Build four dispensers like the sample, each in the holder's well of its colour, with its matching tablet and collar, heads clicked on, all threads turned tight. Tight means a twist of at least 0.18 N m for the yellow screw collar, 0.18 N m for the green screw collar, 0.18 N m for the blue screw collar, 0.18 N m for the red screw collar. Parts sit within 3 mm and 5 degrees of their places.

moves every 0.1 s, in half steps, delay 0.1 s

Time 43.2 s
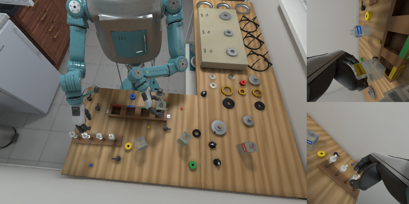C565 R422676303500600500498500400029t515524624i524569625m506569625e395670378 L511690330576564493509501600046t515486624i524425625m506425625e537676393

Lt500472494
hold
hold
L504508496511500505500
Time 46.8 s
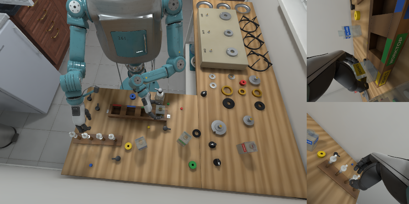C565 R423676303500600500498500400029t515524624i524569625m506569625e394670378 L510704330578562494509499600058t515491624i523418626m506419625e535680397

L458482503
L458472503500500504500m500499500
L470464502502500518500e486488488
L484460500502500532500e505492493
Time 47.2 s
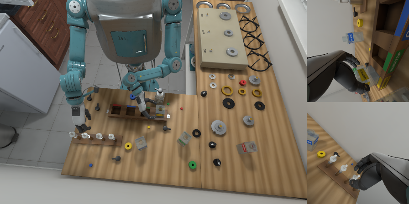C565 R422676303500600500498500400029t515524624i524569625m506569625e394670378 L502699331576565494509499600068t515495624i523412625m506412625e528679395

L498460500503500544500e518500502
L504462502504500552500e521506508
L508462499504498554500e521506510
L508464499504498552500e519506510
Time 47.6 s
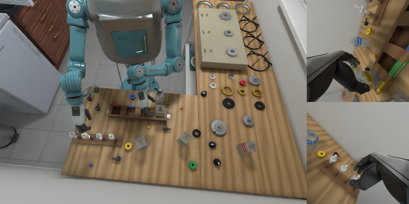C565 R422676303500600500498500400029t515524624i524569625m506569625e394670378 L500693331554584495510499600068t515495624i523412625m506412625e531679395

L510464499504500552500e529500505
L510466499504500552500e542492501
L508470499503500546500e540490501
L506476499502500536500e525498505
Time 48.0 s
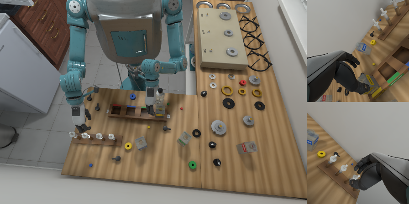C565 R422676303500600500498500400029t515524624i524569625m506569625e394670378 L501685331513599499509500600068t515495624i523412625m506412625e538679397

L502486500502500520500e509502505
Le502500502
hold
hold
hold
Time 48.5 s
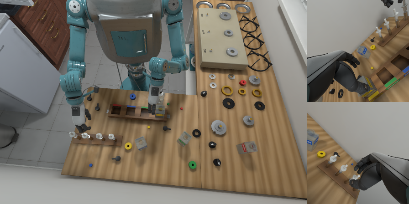C565 R422676303500600500498500400029t515524624i524569625m506569625e394670378 L500682331500600500509500600068t515495624i523412625m506412625e541678397

Le531482490
Le560460483
Le568448482
L500500500e564442482
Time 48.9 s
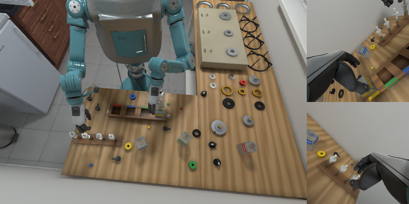C565 R422676303500600500498500400029t515524624i524569625m506569625e394670378 L501682331501600500509500600068t515495624i523412625m506412625e548674395

Le558438483
Le552434484
L500500500e546430484
Le539428485
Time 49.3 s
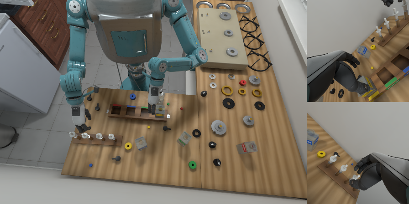C565 R422676303500600500498500400029t515524624i524569625m506569625e394670378 L500682331501600500509500600068t515495624i523412625m506412625e560661392

Le533428486
Le527426489
Le521426489
Le513424490
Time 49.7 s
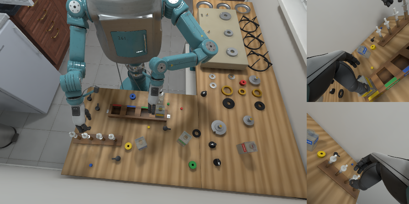C565 R422676303500600500498500400029t515524624i524569625m506569625e394670378 L500682331501600500509500600068t515495624i523412625m506412625e567645389

Le507426491
Le505446495
hold
hold
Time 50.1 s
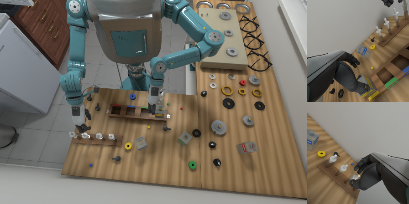C565 R422676303500600500498500400029t515524624i524569625m506569625e394670378 L500682331501600500509500600068t515495624i523412625m506412625e569630387

hold
hold
Re482492498
Re455478493
Re441466491
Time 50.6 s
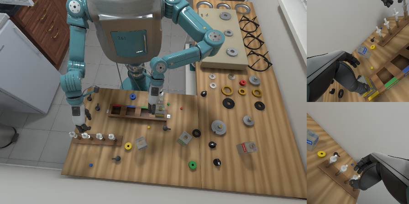C565 R423676303500600500498500400029t515524624i524569625m506569625e393669378 L501682331500600500509500600068t515495624i523412625m506412625e569630387

R500500500e439458491
Re443454493 L500500500
Re447450492
Re453448493
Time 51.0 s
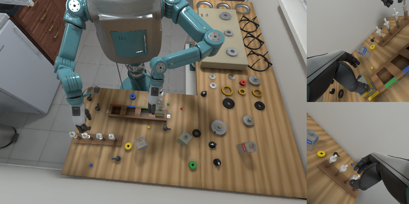C565 R423676303499600500498500400029t515524624i524569625m506569625e380661376 L500682331500600500509500600068t515495624i523412625m506412625e569630387

Re457444495
Re463442494
Re467442496
Re473440495
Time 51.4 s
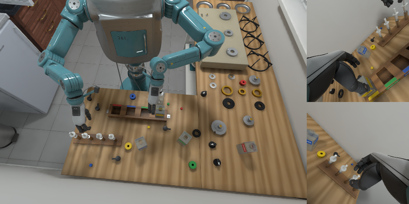C565 R423676303499600500498500400029t515524624i524569625m506569625e371649375 L500682331501600500509500600068t515495624i523412625m506412625e569630387

Re477440497
Re483440496
Re488440497
Re492458499
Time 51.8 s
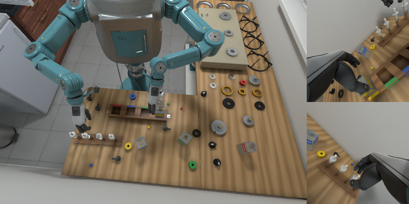C565 R423676303499600500498500400029t515524624i524569625m506569625e366636374 L500682331501600500509500600068t515495624i523412625m506412625e569630387

hold
hold
R500500500
hold
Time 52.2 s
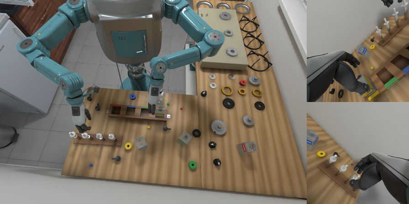C565 R422676303500600500498500400029t515524624i524569625m506569625e365630373 L500682331501600500509500600068t515495624i523412625m506412625e569630387

R498502498 L504500498500498500500t500503500i500497500m500497500
R487508489500502500500 L520500482500486500500
R474514481500504500500 L540500463500474500500
R462520472500506500500 L558502447500462500500
R456524467500506500500 L573502435500452500500
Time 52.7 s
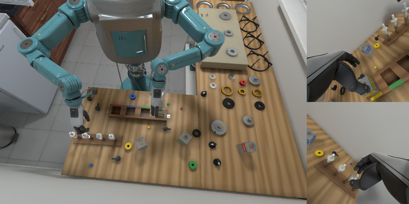C565 R420677301500600500496500400029t515524624i524569625m506569625e365631374 L505682327500600500499500600073t515498624i523409625m506409625e569630387

R460522470500506500500 L578500428500448500500
R471516477 L580500426500446500500e478496486
R484508488 L580500426498446500500e472492481
L580498426498448498500
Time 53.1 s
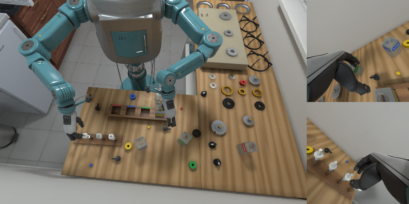C565 R412682295500600501493501400029t515524624i524569625m506569625e365633374 L521682312500600501462499593074t515498624i523409625m506409625e566631385

R500500500500502500500 L578500428500448498500
L573506433500450500500
L549522454498464500500
L525532477498478498500
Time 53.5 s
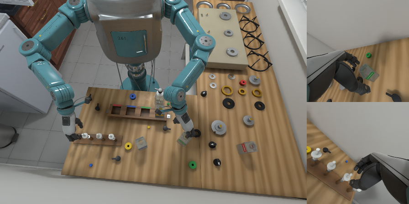C565 R411682294500600500492500400029t515524624i524569625m506569625e365633374 L537682298499600501433499574074t515498624i523409625m506409625e556630379

L509524491
hold
hold
L500500500
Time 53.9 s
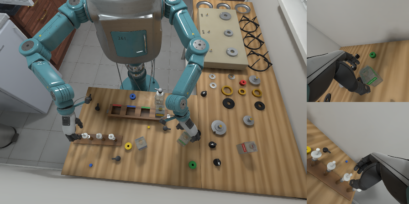C565 R411682294500600500492500400029t515524624i524569625m506569625e365633374 L542687294500600500423499564074t515498624i523409625m506409625e551633377

hold
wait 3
L509512491
L516524482
L512538486
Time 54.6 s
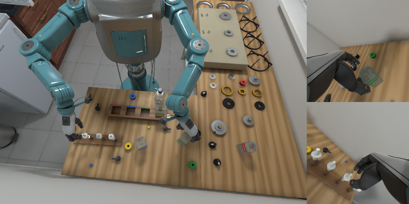C565 R411682294500600500492500400029t515524624i524569625m506569625e365633374 L542688293500600500423500564074t515498624i523409625m506409625e551633377

L504544496t500497500i500502500m500503500
L502546500t500495500i500505500m500505500
L500540500t500493500i500507500m500507500
L498526500t500489500i500511500m500511500
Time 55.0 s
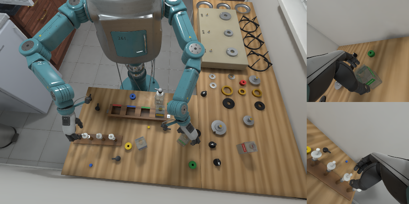C565 R411682294500600500492500400029t515524624i524569625m506569625e365633374 L544697291500600500423500564069t515495624i523411625m506411625e547638377

Lt500489500i500512500m500512500
Lt500489500i500512500m500512500
Lt500501500i500501500m500501500
Lt501491499i500502499m500503499
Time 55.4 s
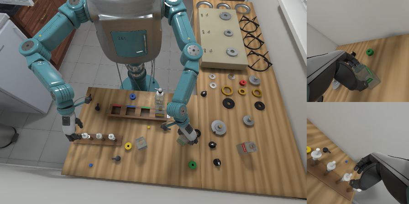C565 R411682294500600500492500400029t515524624i524569625m506569625e365633374 L544700291500600500423500564048t515487625i524423626m506423626e546639377

Lt501480497i499507499m500507498
L502496500t502473494i499512498m499512496
L502474500
L500446500t502473494i499515497m500515496e514468500
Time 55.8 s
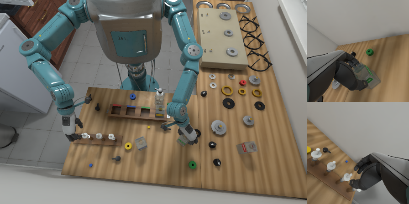C565 R411682294500600500492500400029t515524624i524569625m506569625e365633374 L544700291500600500423500564047t515485624i524423625m507423626e546639377

L498418500m500515496e518454500
L494400503500502500500e520448502
L480402516500508500500e531452508
L459414531500518500500e538458514
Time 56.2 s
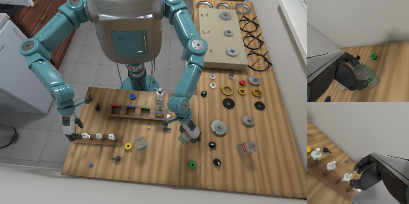C565 R411682294500600500492500400029t515524624i524569625m506569625e365633374 L544684291500600500424500565046t515485624i524423625m507423625e550631377

L437438548500528500500
L422458558500534500500
L417470562502536500500
L415472562502538500500
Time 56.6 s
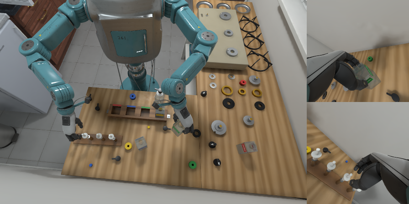C565 R411682294500600500492500400029t515524624i524569625m506569625e365633374 L531670301500600499437501578046t515485624i524423625m507424625e559624380

L415472562502538500500e513484507
L413472563502538502500e506482503
L415474562502538502500e496486498
L415472562500538500500e492486497
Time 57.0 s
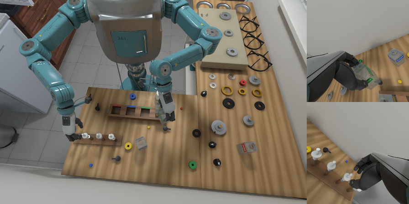C565 R411682294500600500492500400029t515524624i524569625m506569625e365633374 L513664314500600499461501592046t515485624i524423625m507424625e562621382

L413478563500540500500e489488495
L417490560502540502500
L435530546502534502500
L457572531502526500500
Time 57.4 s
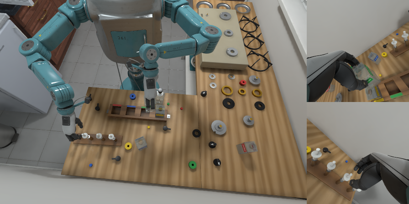C565 R411682294500600500492500400029t515524624i524569625m506569625e365633374 L495659328500600499490501599046t515485624i524423625m507424625e560619381

L480596515502518500500
R500500500 L495600505500512502500e507550505
L500584500500508502500
L502560500500506500500
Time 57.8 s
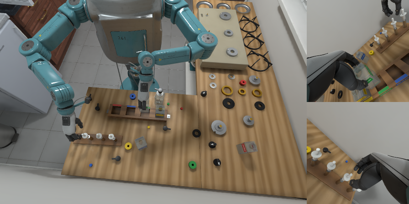C565 R411682294500600500492500400029t515524624i524569625m506569625e365633374 L489677332500600500505500600046t515485624i524423625m507424625e560629381

L502532500
hold
hold
hold
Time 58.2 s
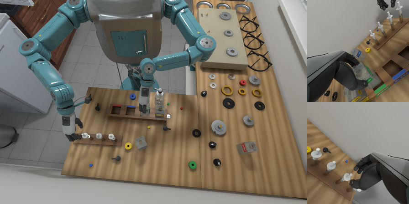C565 R411682294500600500492500400029t515524624i524569625m506569625e365633374 L489686332500600500508500600046t515485624i524423625m507424625e560633381

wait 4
L495506505493502495500
L489514509484502488500
L487516510482502484500
L489516509484500486500
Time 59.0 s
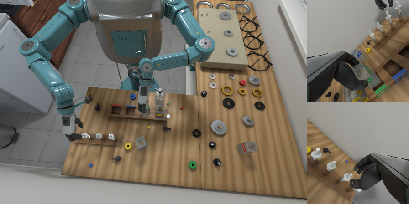C565 R411682294500600500492500400029t515524624i524569625m506569625e365633374 L488687332505600495508505600046t515485624i524423625m507424625e559634381

L493514507491500491500
L495512507
L495508507
L493506509
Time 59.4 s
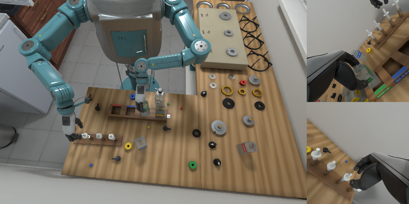C565 R411682294500600500492500400029t515524624i524569625m506569625e365633374 L486690334512598487510512599046t515485624i524424625m507424625e555636379

L493506509
L495506507
L498506500502500502500
L504510498507500505500
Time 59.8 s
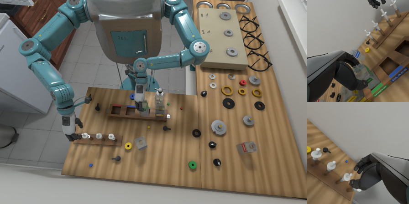C565 R411682294500600500492500400029t515524624i524569625m506569625e365633374 L485691335512598487509512599046t515485624i524423625m507424625e554637379

L507512493511500507500
L511514489513500509500
L512514486513500511500e517498508
L512514486514500512500
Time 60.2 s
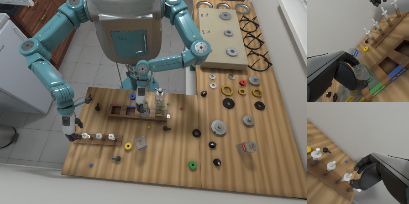C565 R411682294500600500492500400029t515524624i524569625m506569625e365633374 L486693334508599492509507599046t515485624i524423625m507424625e556638380

L511514489511500509500
L507514491507500507500
L504512496
L502510498
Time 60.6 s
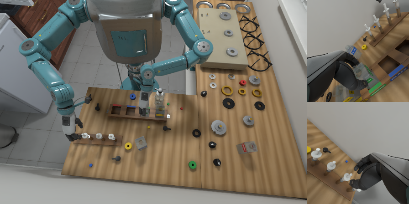C565 R411682294500600500492500400029t515524624i524569625m506569625e365633374 L488697332500600501509499600046t515485624i524424625m507424625e559639382

hold
L500502500
hold
hold
L500500502t501479496i499511498m500510497
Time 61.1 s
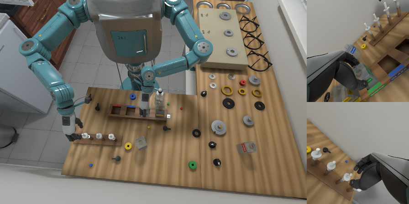C565 R411682294500600500492500400029t515524624i524569625m506569625e365633374 L489698331500600501509499600046t515485624i524424625m507424625e559639382

L500502502t500493499i500504499m500504499
L500502502t500501500i500499500m500499500
Lt500501500m500499500
Lt500501500i500498500m500498500
